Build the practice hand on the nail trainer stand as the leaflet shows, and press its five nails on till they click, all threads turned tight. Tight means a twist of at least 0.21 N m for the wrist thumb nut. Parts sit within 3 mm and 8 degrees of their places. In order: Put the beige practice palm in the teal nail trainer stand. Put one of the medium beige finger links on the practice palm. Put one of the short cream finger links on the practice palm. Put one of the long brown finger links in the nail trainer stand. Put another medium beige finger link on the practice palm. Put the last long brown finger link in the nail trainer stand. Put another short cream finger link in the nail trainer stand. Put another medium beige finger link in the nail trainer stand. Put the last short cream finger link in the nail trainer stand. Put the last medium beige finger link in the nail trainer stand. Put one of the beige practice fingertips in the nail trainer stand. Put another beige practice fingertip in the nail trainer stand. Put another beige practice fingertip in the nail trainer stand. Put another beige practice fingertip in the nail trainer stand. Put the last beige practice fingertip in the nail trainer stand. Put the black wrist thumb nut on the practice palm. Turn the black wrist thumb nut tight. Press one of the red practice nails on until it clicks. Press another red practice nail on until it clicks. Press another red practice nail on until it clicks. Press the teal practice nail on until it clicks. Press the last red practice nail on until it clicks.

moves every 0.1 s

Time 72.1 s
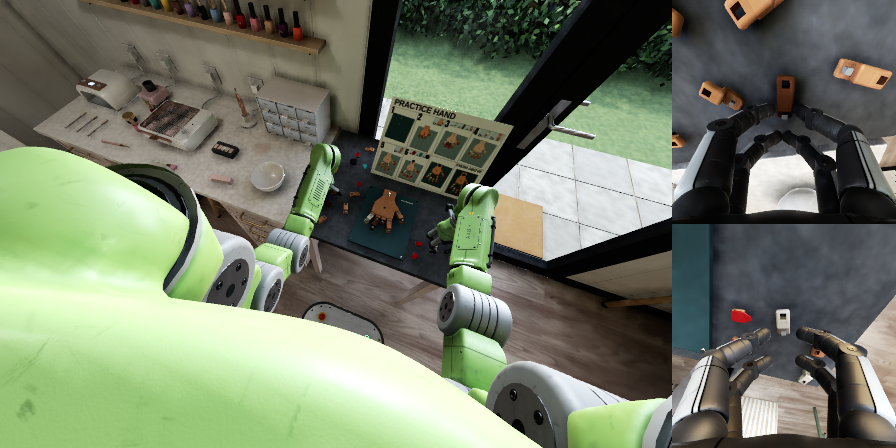C563 R591686322499599486600500497027t519478646i518522646m482521646r482478646e562613259 L484692378488599508443500418018t519518646i518484646m482492647r482506647e468633299

Lt500492497i500511496m500511495r500487494
Lt500498500i500502500m500503499r500498499
Lt500499500i500502500m500505498r500495498
L501492499501502500500t500491497i500514495m500517492r500483492
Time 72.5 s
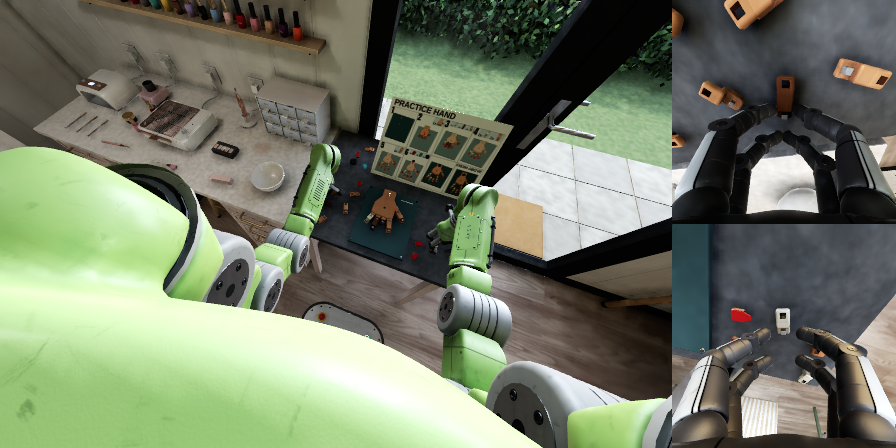C563 R591686321499599486600500497027t519478646i518522646m482521646r482478646e562613259 L484692378488599508443500418016t519517646i518485646m482493647r482506647e468633299

L502480499501504500500t500482492i500526487m500528484r500472483
L507474497501514500500t500479490i500529484m500532480r500468479
L516477494501531501500
L524485490502546502500t500479490i500529485m500532480r500468479
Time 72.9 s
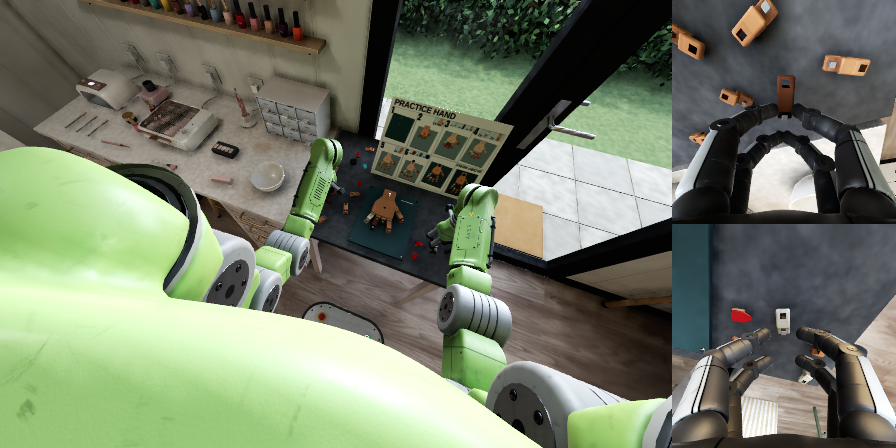C563 R591686321500599486600500497027t519478646i518522646m482521646r482478646e562613259 L487684377490599512427501432012t519515646i518487645m482494646r482504647e468632297

L529492487502554502500
L531496486502557501500
L532497485503559500500
L531498483503559499500
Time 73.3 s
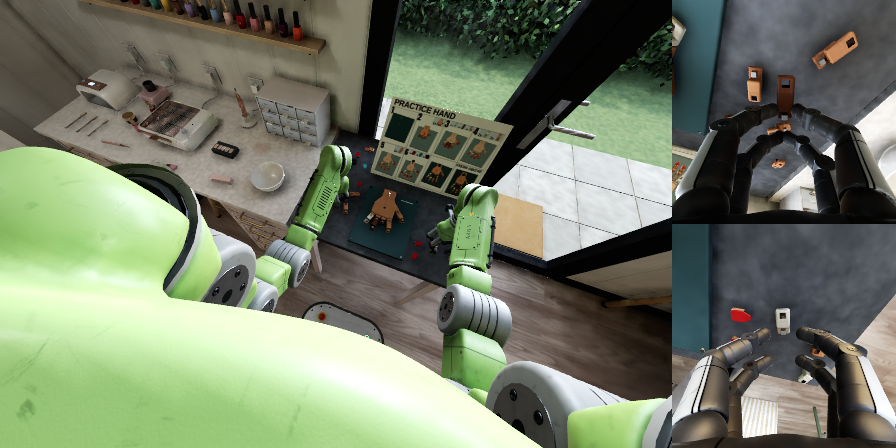C563 R591686322499599486600500497027t519478646i518522646m482521646r482478646e562613259 L500681372501598519400500505012t519515646i518487646m482495646r482504647e468633290

L530498481502559499500
L529498480502558498500
L529497479502559497500
L528498478502559497500
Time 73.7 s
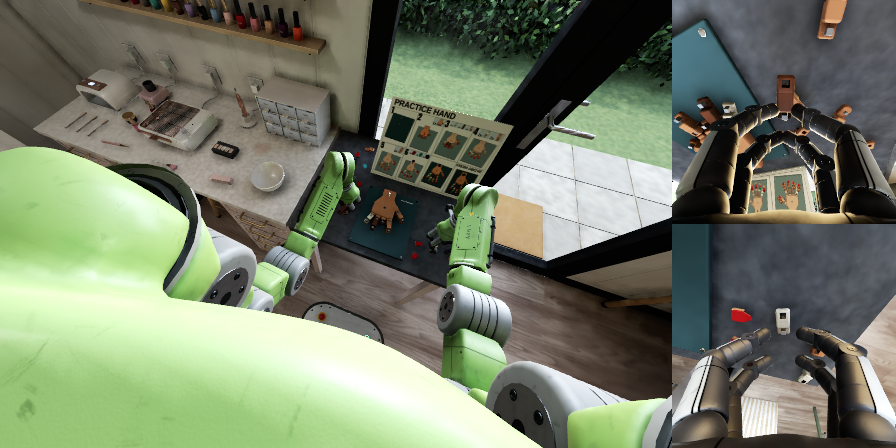C563 R591686322499599486600500497027t519478646i518522646m482521646r482478646e562613259 L513681364518597514437500577012t519515646i518487646m482495646r482504647e468633287

L527498478501559497500
L525498478500559497500
L524497478499559497500
L522497479499559497500
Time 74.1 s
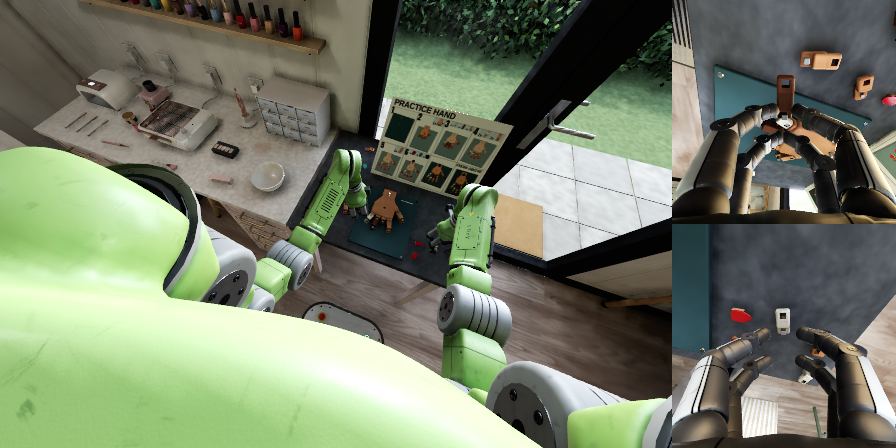C563 R591686322499599486600500497027t519478646i518522646m482521646r482478646e562613259 L524680354526596495515501599012t519515646i518487646m482495646r482504647e471630290

L521497479499559497500
L520497479498559497500
L520497480497559498500
L519497482497558499500
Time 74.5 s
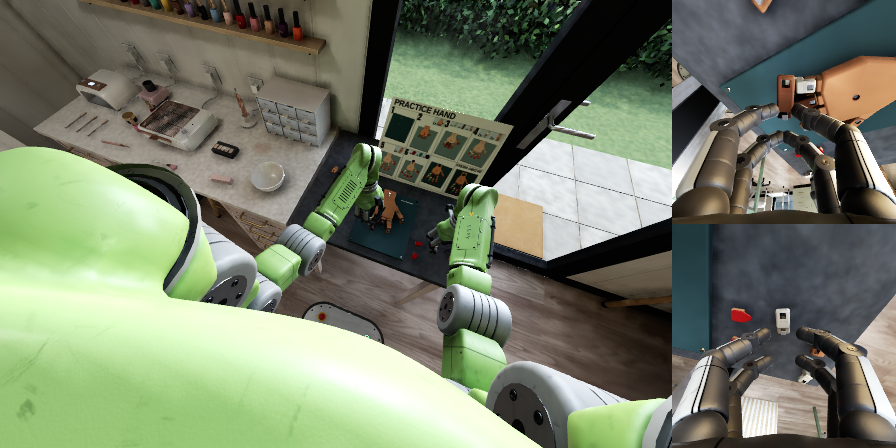C563 R591686322500599486600500497027t519478646i518522646m482521646r482478646e562613259 L532680345515595474583502555012t519515646i518487646m482495646r482504647e479623298

L518497483497557499500
L516499485498553499500
L514502487498546499500
L510507491498534500500
